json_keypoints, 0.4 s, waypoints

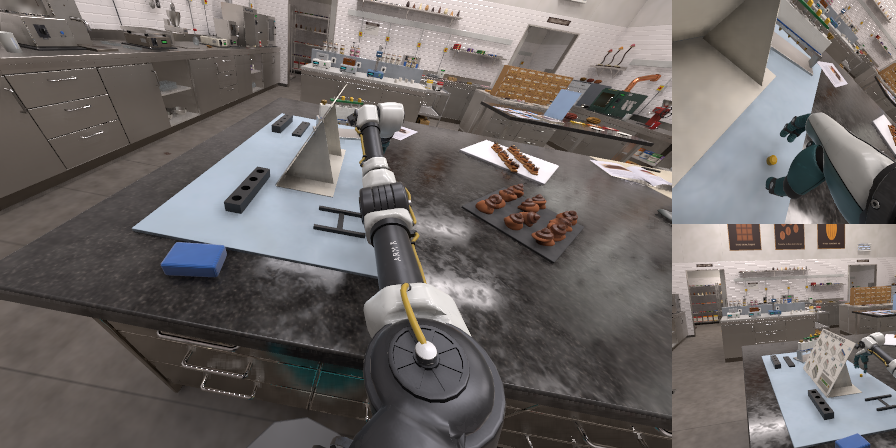R 397 -831 63, 0 0 -100, 45 -89 0, 66, tips 15 7 124, 24 89 125, 6 88 125, -9 40 66, -21 39 60. Base. Head -58 34. Camera 123 -82 408, 33 -70 -63, -84 -53 14
{"arm": {"points": [396.1, -830.9, 183.3, 377.0, -792.2, 63.3, 416.0, -869.1, 63.3], "thumb": [15.2, 7.3, 124.1], "index": [24.0, 88.5, 125.3], "middle": [6.4, 88.3, 125.3], "ring": [-9.4, 40.3, 65.6], "little": [-21.5, 38.7, 59.7]}, "base": [0.0, 0.0, 0.000], "head": [-1.016, 0.599]}

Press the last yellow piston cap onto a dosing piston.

{"arm": {"points": [395.3, -833.4, 177.7, 383.7, -808.8, 57.8, 407.4, -857.1, 57.6], "thumb": [15.2, 21.4, 124.3], "index": [23.9, 72.6, 125.4], "middle": [6.4, 73.8, 125.4], "ring": [-9.5, 39.6, 64.9], "little": [-21.3, 38.7, 59.8]}, "base": [-0.1, 0.4, 0.000], "head": [-1.007, 0.598]}
